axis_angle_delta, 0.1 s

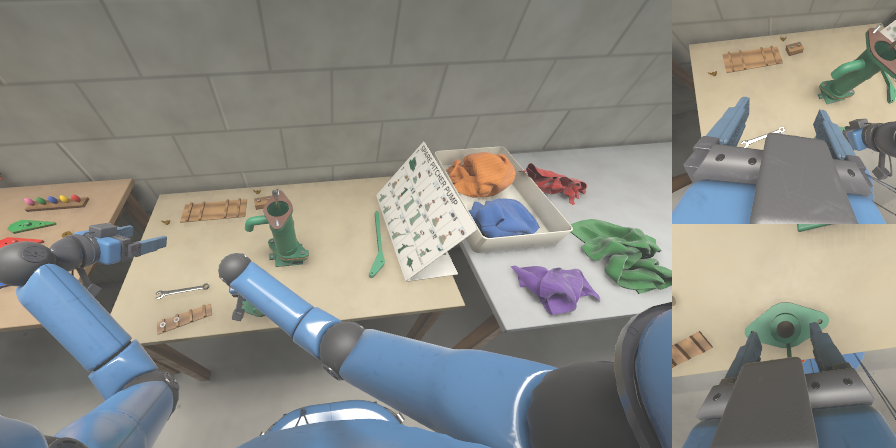R 494 191 68, 17 0 -99, 1 -100 0, 71. L 561 422 308, 70 -32 -64, -42 -91 0, 94. Base. Camera 106 -7 856, 63 -7 -78, -11 -99 0

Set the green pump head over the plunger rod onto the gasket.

right position: 0.0 0.0 -0.3; rotation: 0.90 0.17 0.40 0.2
left position: 0.0 0.2 0.0; rotation: 0.46 -0.73 0.50 0.2
base: 0.0 0.0 0.0
